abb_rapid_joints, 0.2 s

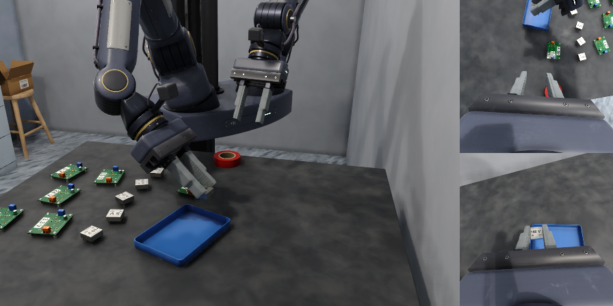R joints 34 33 -14 92 67 44 58, 534 -459 76, 70 30 -64, 39 -92 0, 24. L joints -38 55 16 83 -30 30 1, 434 -261 134, 21 -50 -84, -92 -39 0, 40. Torso joints 471. Camera 1040 -834 396, -70 60 -38, 65 76 0
T_ROB_R: MoveAbsJ [33.8,32.9,-14.3,92.0,67.1,43.9,58.2], vmax, fine, tool0;
T_ROB_R: g_MoveTo 24.0;
T_ROB_L: MoveAbsJ [-38.1,54.6,15.9,83.2,-29.8,29.8,0.5], vmax, fine, tool0;
T_ROB_L: g_MoveTo 40.0;
Set_torso [470.9];

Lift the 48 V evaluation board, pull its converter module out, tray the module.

T_ROB_R: MoveAbsJ [36.6,37.3,-15.7,82.8,64.7,48.9,61.6], vmax, fine, tool0;
T_ROB_R: g_MoveTo 0.0;
T_ROB_L: MoveAbsJ [-38.1,54.6,15.9,83.2,-29.8,29.7,0.6], vmax, fine, tool0;
